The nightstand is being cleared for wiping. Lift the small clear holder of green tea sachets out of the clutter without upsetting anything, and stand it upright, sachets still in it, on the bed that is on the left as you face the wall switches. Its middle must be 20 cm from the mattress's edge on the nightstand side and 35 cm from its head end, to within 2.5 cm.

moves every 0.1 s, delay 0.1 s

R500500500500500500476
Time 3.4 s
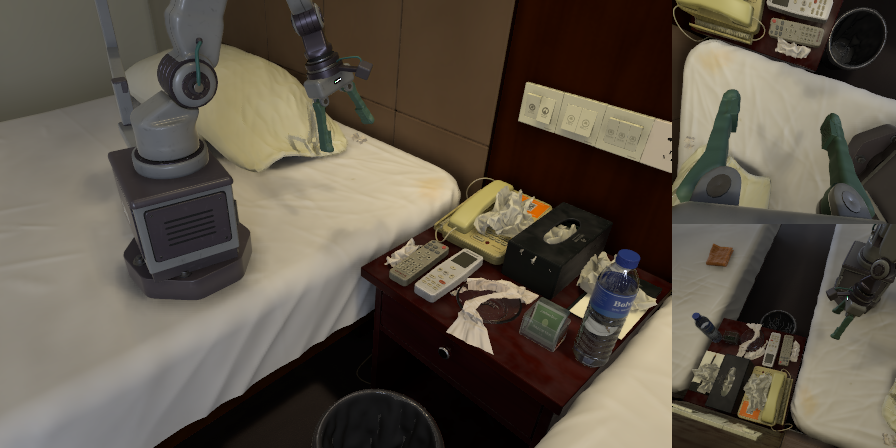C534 R504604485532594495430520431100

R503501497
R509502493499501500500
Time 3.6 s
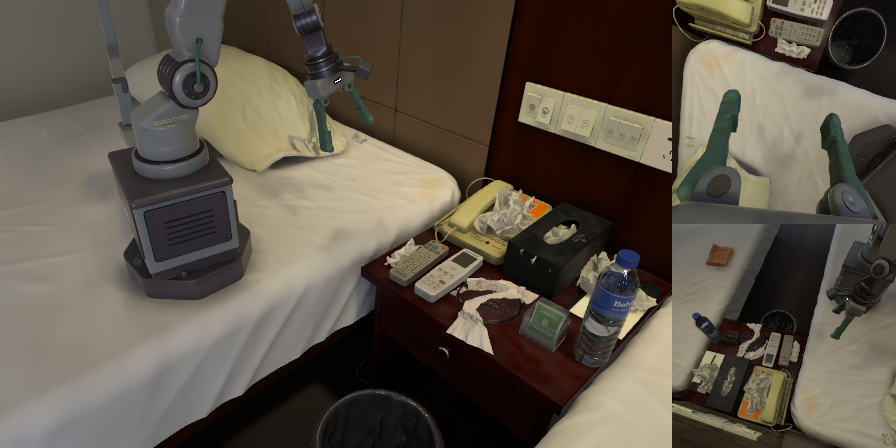C534 R504604484532594495430520431087

R519504485497503500500
R528507476495504499500
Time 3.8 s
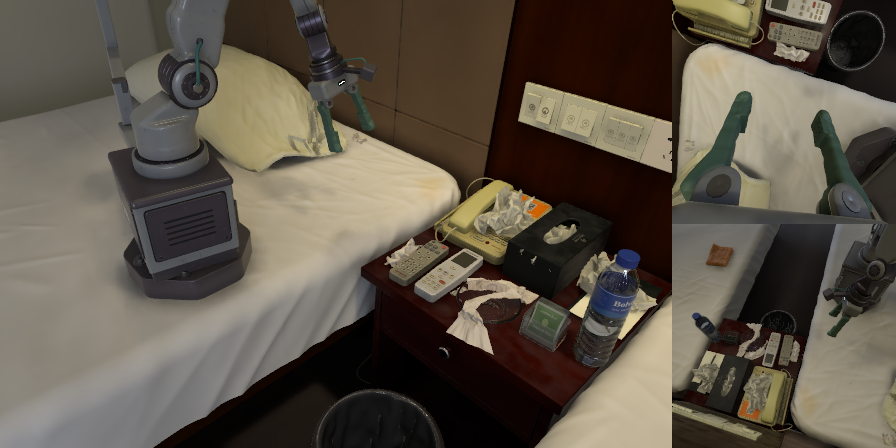C534 R508605481532594492429519432076

R535509470494504499500
R540510467494504499500
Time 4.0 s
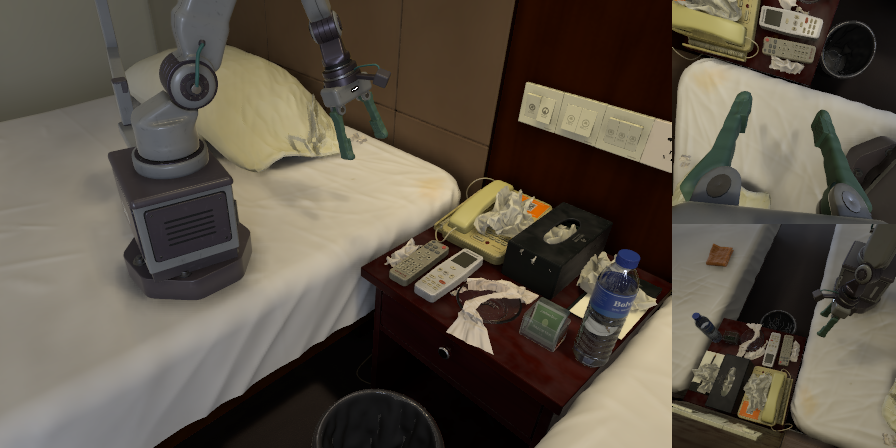C534 R516607475532594487427516434076

R543510465494504498500
R543510465493503498500
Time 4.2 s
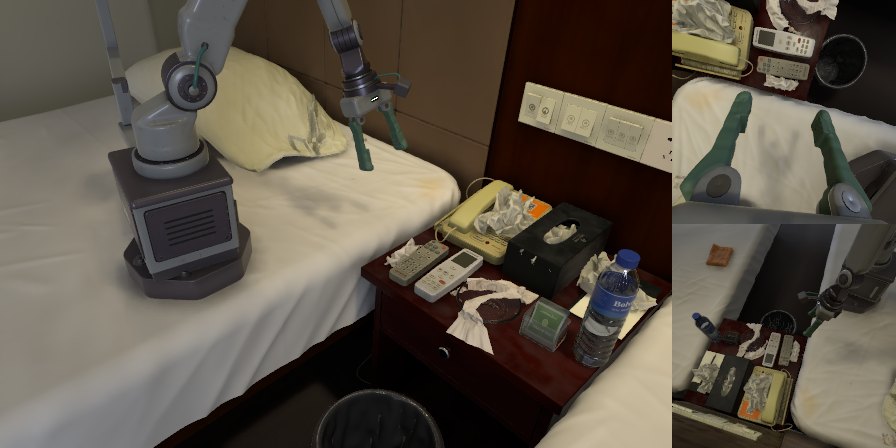C534 R525609467532593482425514435076

R543511465493502498500
R543512465493501497500
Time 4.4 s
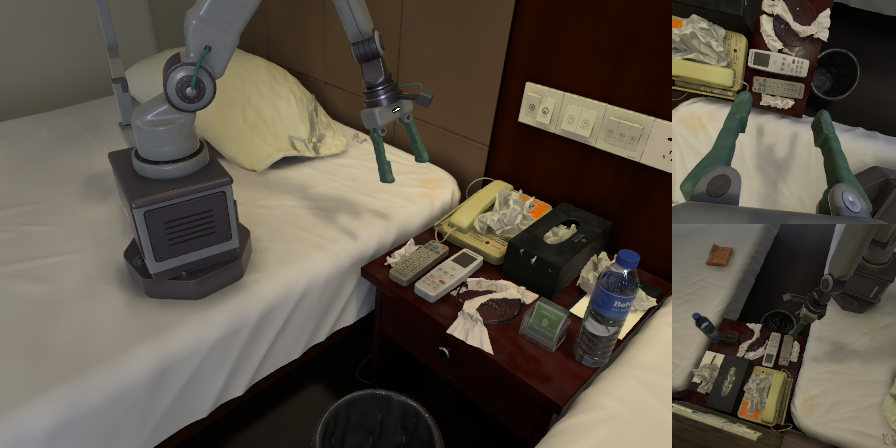C534 R534612460533592477424511436076

R543512465493500496500
R543513466493500496500
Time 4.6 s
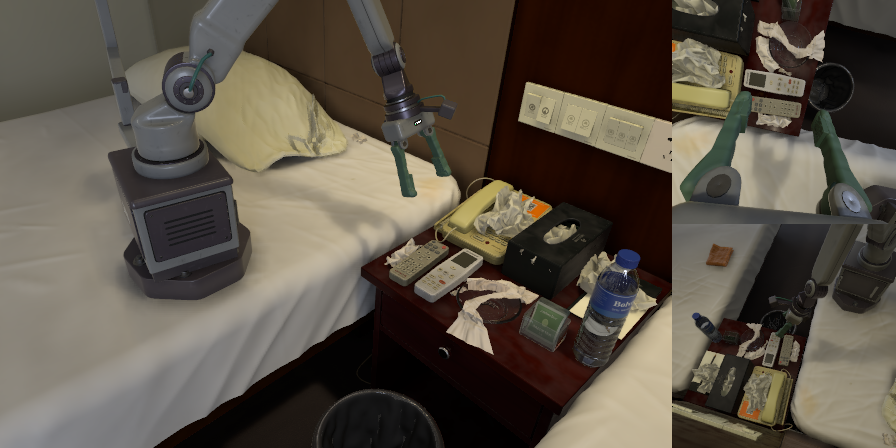C534 R544615452535590473424510436076

R543514466493500496500
R543515465492499496500
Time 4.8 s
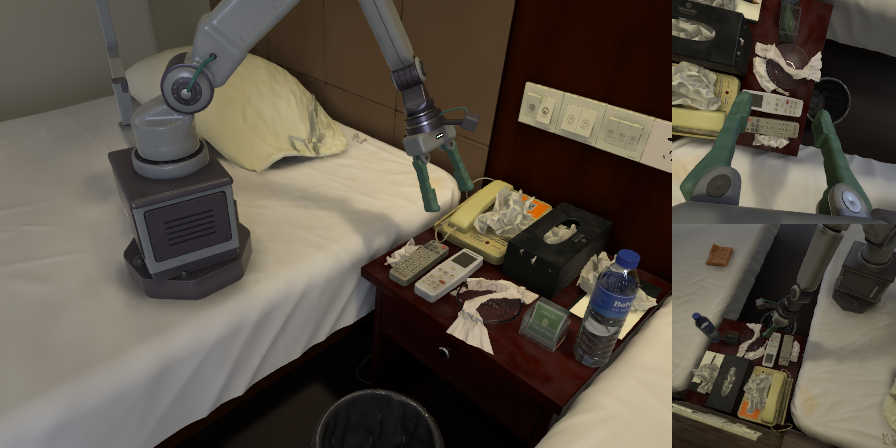C534 R553618444537587468424508435076

R542516466492499496500
R542517466492499496500
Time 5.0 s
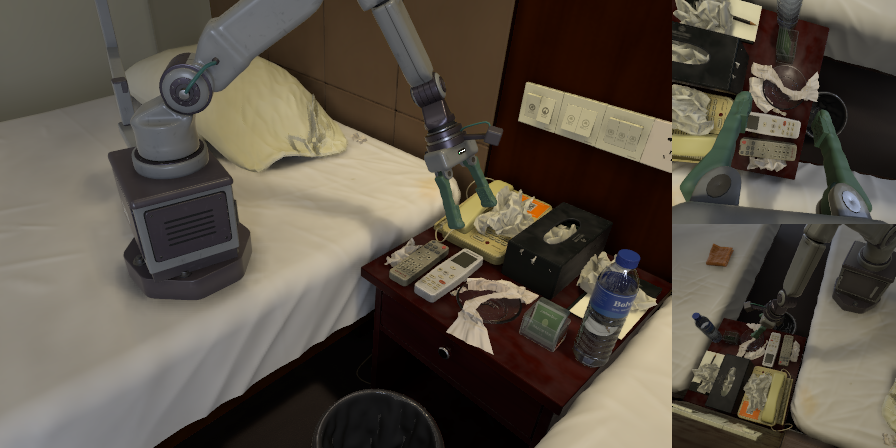C534 R562622436539584463425506435076

R541519467492498495500
R540522468492497495500
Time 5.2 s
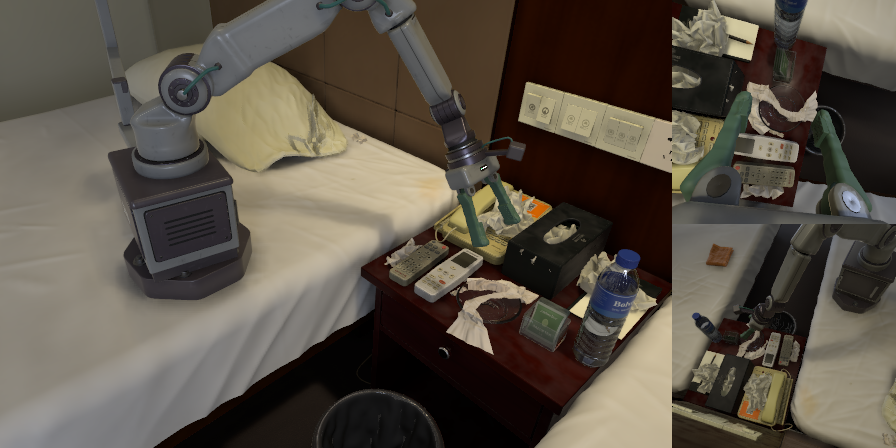C534 R571626429542581459426504433076

R537524470492497495500
R532526474492498495500
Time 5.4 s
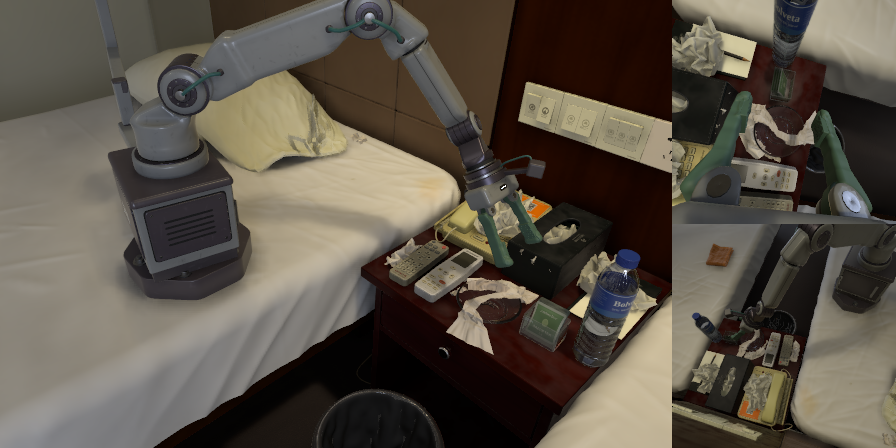C534 R579632422545577455427503432076

R523523481493498496500
R514517488495498498500
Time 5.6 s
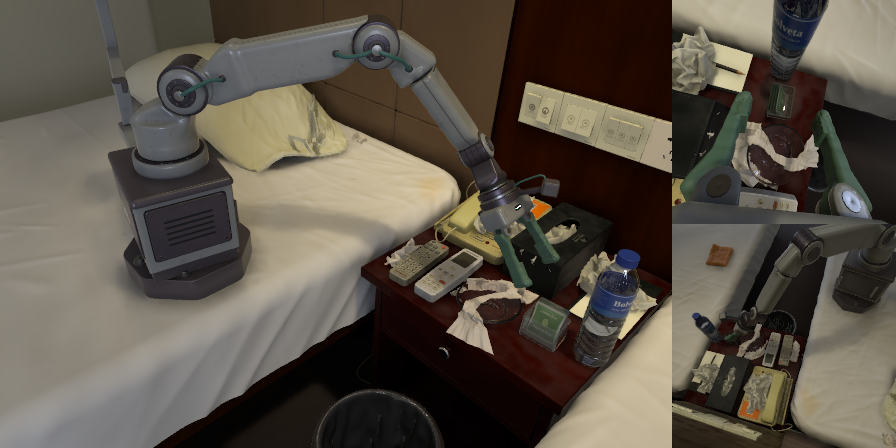C534 R584637417547574452428501431076

R508510494
R503504499499500499500
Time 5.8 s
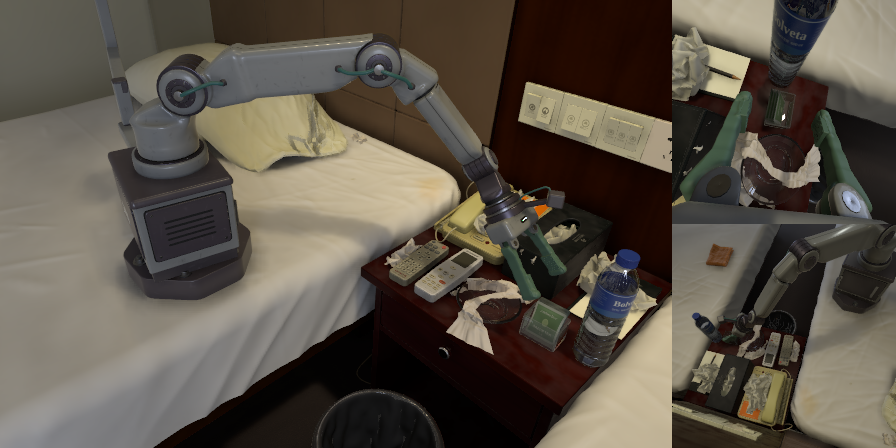C534 R586640416548573451428500430076

hold
hold
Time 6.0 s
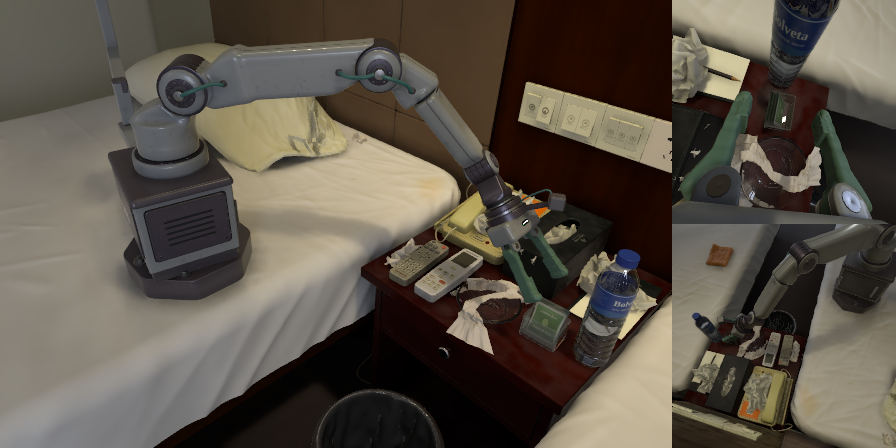C534 R586640416548572450428500430076

R500501500
R501506498
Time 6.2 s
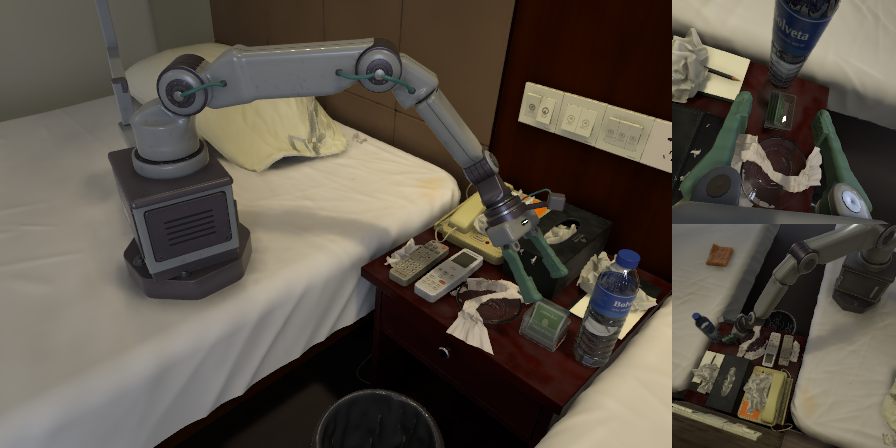C534 R586640416548572450428500430076

R503514496
R504525494500499500500
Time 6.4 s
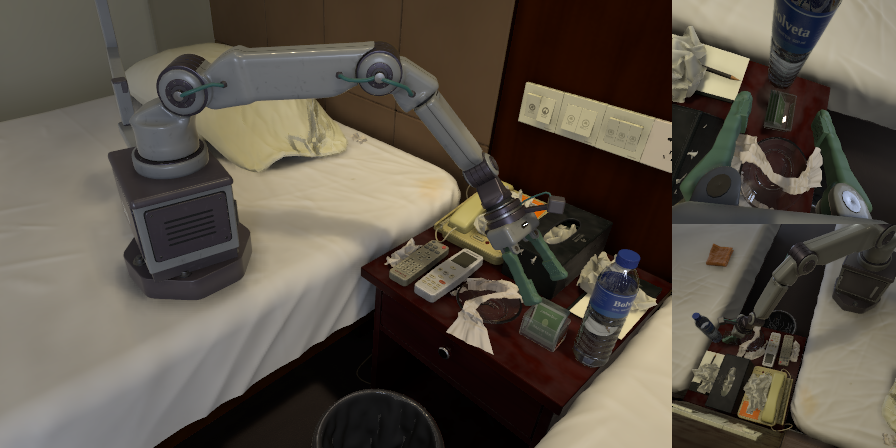C534 R587643415548572450428500430076

R505534493
R506534493
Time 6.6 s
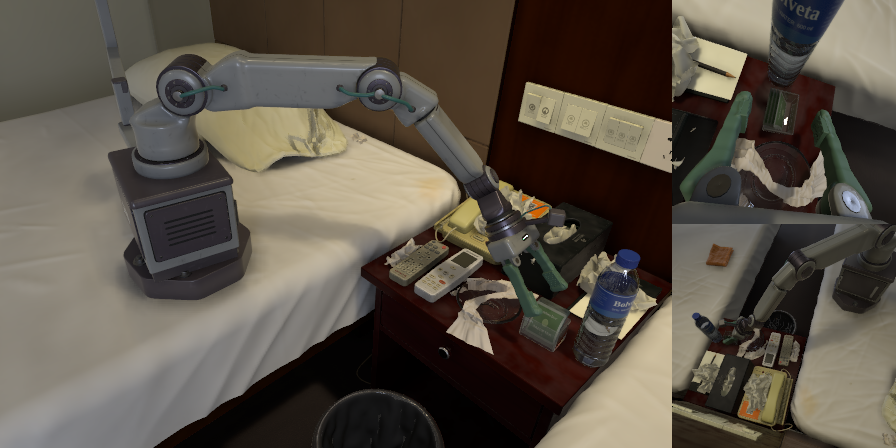C534 R588650414549572451429500430076

R505529494
R504522495
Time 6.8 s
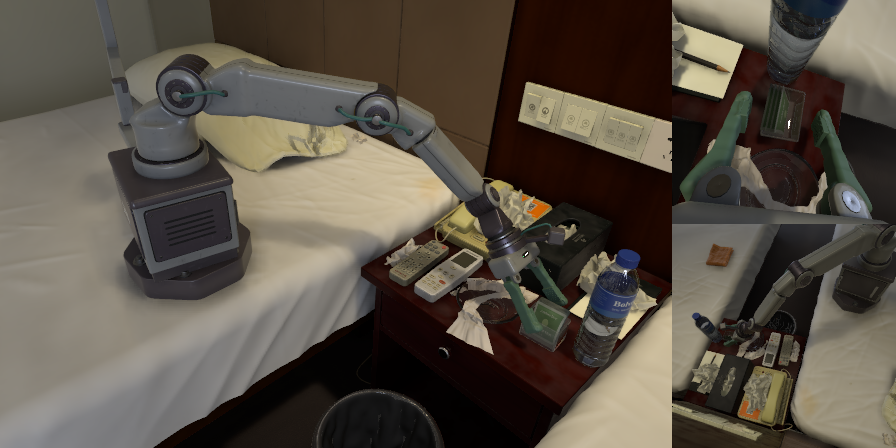C534 R589657412549572451429500430076

R503514497
R501507499
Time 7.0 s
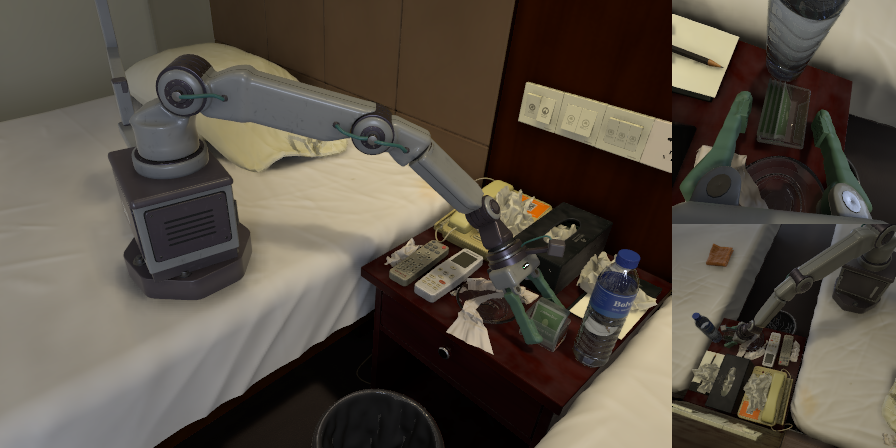C534 R589660411549572451429500430076

hold
hold
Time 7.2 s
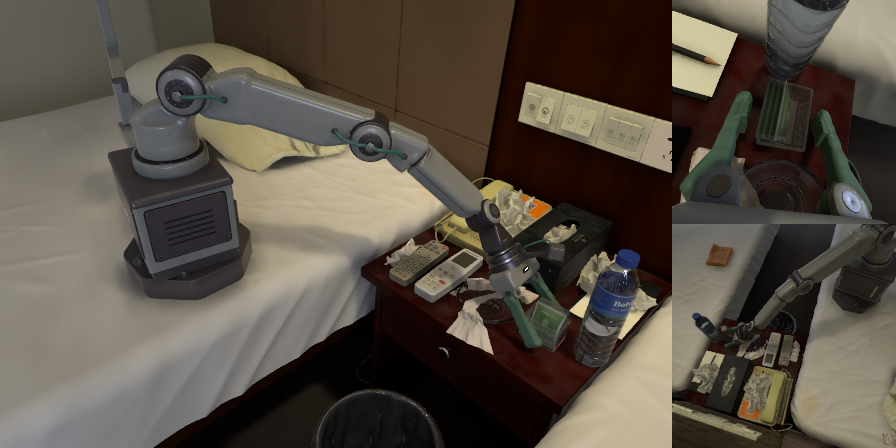C534 R589661411549572451429500430076

R500500500500500500462
hold
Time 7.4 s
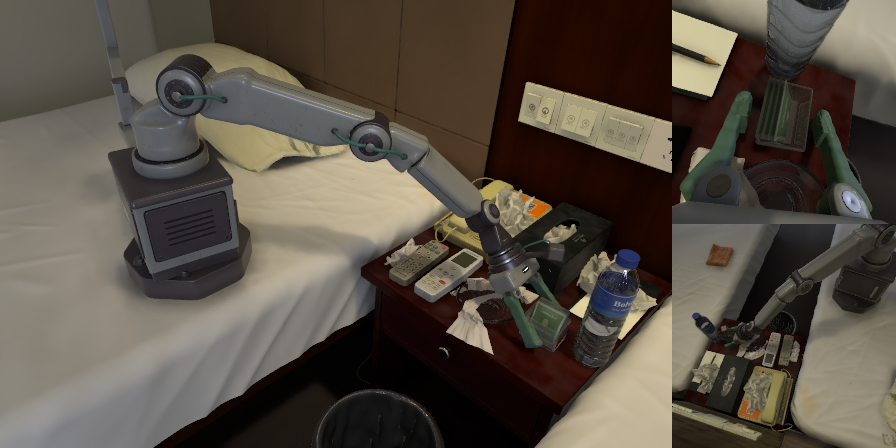C534 R589661411549572451429500430073

hold
hold
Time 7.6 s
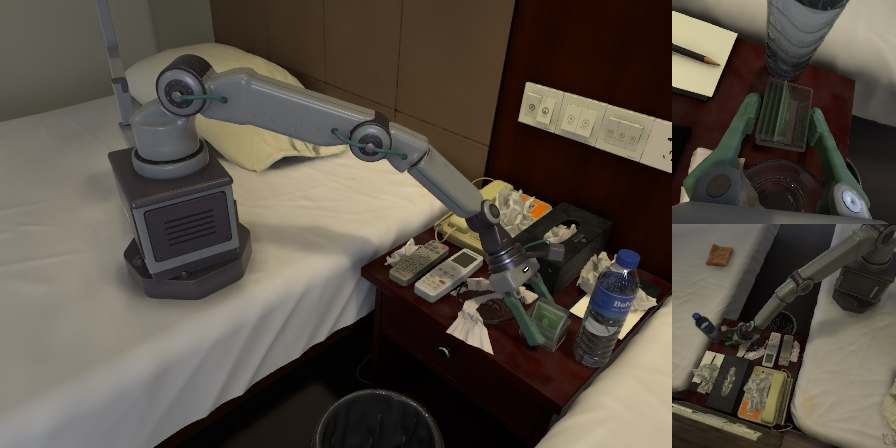C534 R589661411549572451429500430045

hold
hold
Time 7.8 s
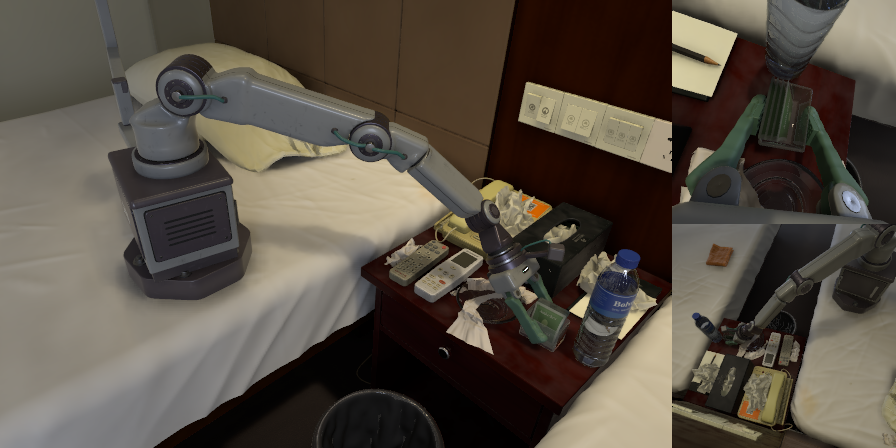C534 R589661411549572451429500430042

hold
R500500500500500500495
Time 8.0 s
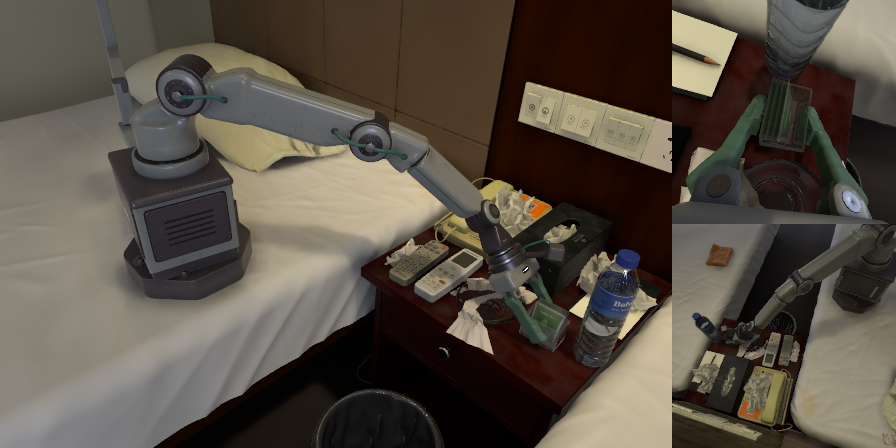C534 R589661411549572451429500430041

hold
hold
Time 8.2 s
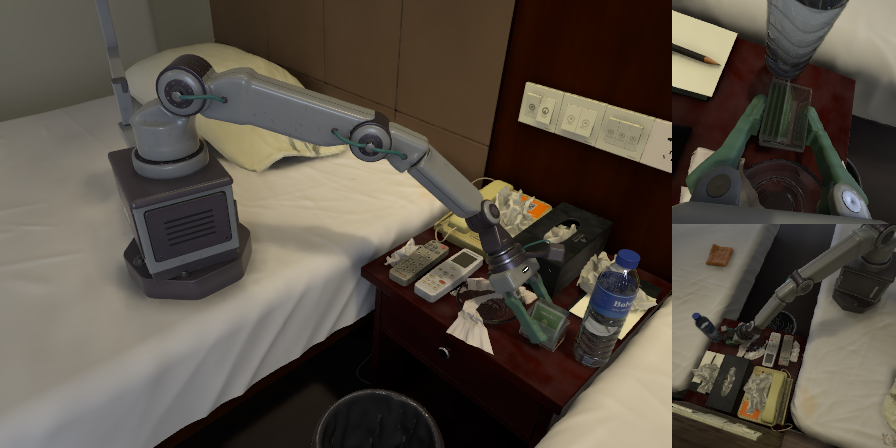C534 R589661411549572451429500430041

hold
hold
R501494500
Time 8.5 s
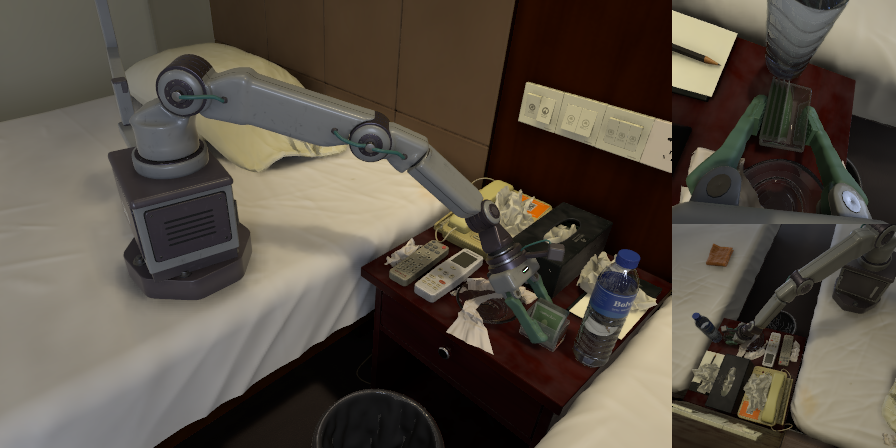C534 R589661411549572451429500430041

R501487500
R500477501
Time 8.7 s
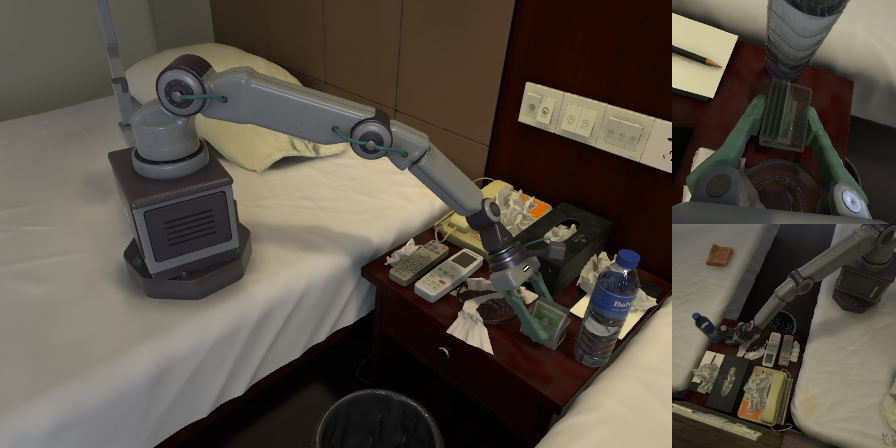C534 R590658411549572451429500430041

R499468501
R498464502
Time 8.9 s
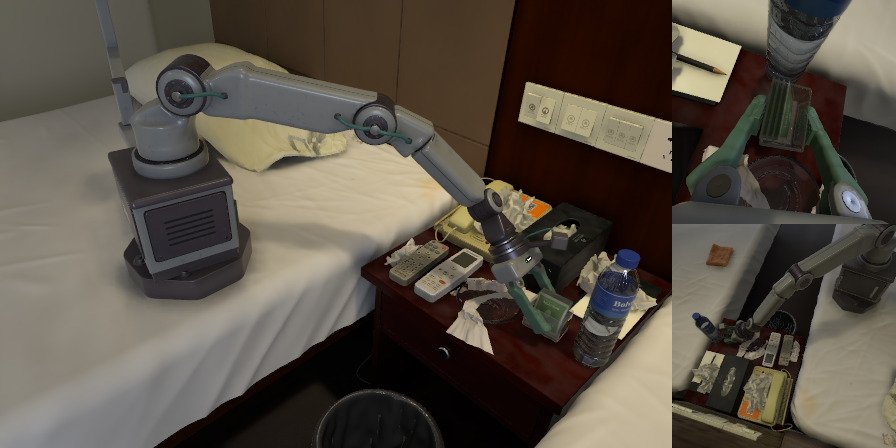C534 R589651412549572451429500429041

R496467503
R496475503
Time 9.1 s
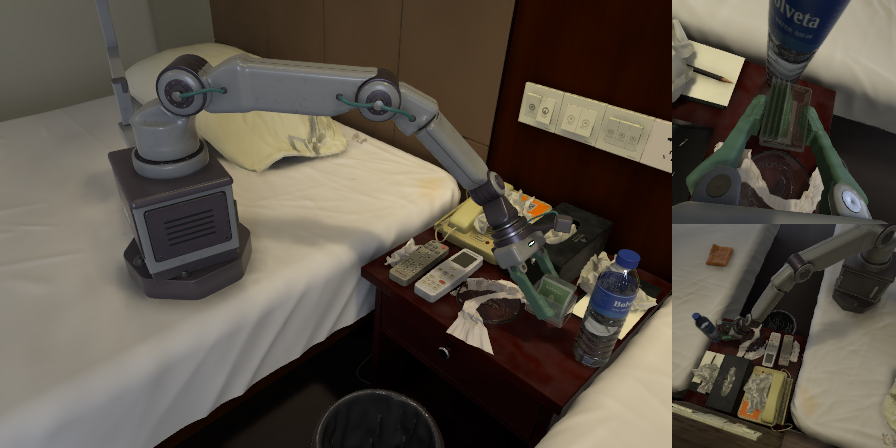C534 R589644412549572451429500429041

R497484503
R498493502
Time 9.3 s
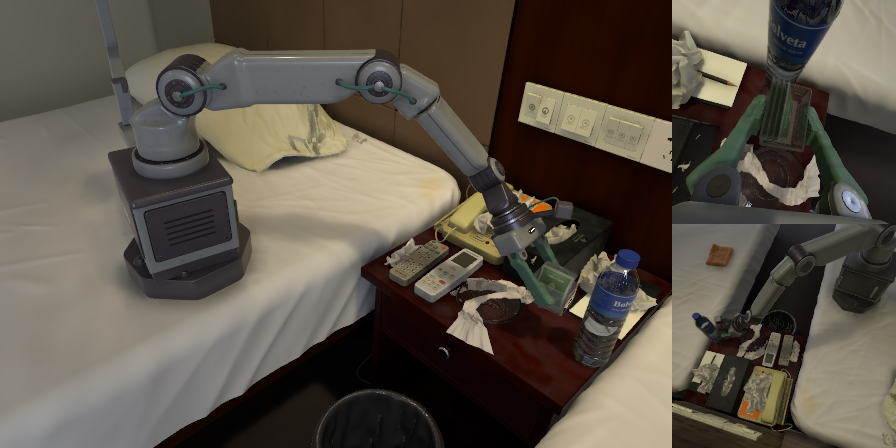C534 R588640413549572451429500430041

hold
hold
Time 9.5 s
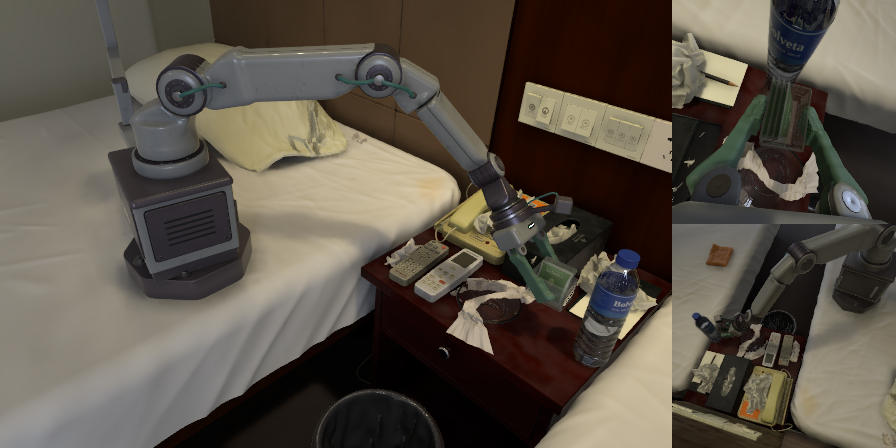C534 R588640413549572451429500430041

R496499504500499500500
R490499510500498500500
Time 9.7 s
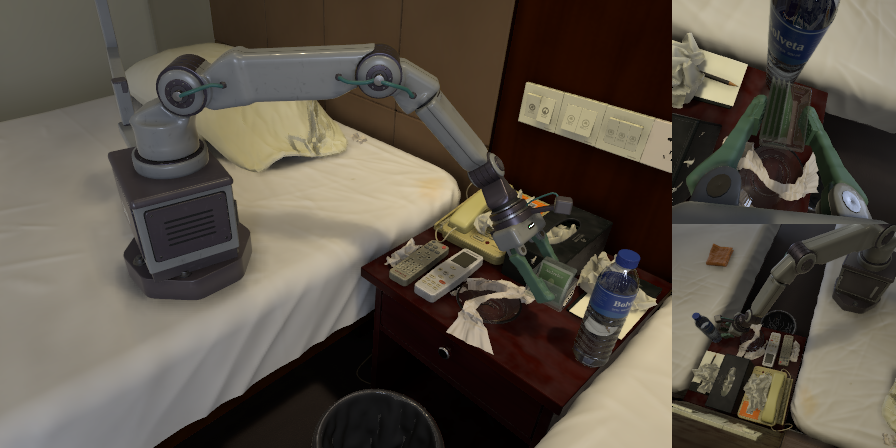C534 R587639414549572451429500429041

R483498519500497500500
R475497526500495500500
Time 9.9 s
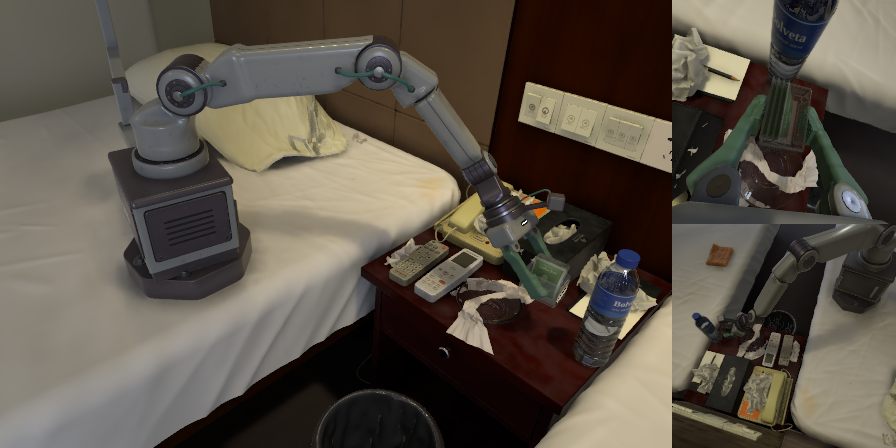C534 R583639418550572452431500428041

R469496532500494500500
R465497535500494500500
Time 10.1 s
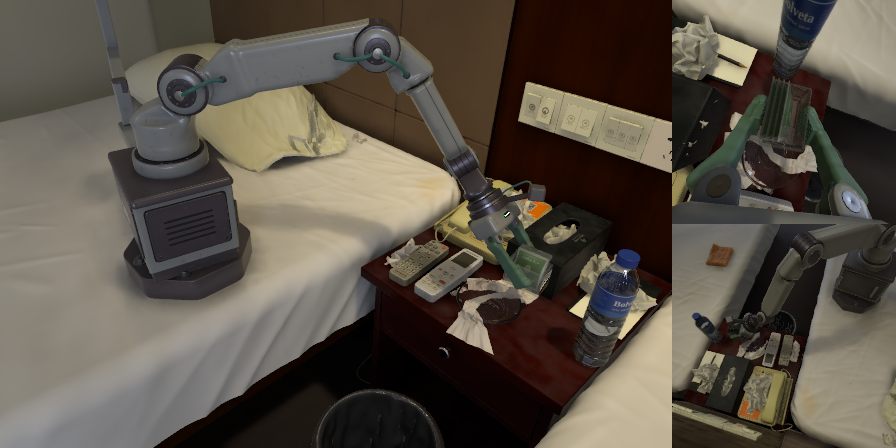C534 R576638425553572455435500424041

R464497536500493500500
R464497537500492500500
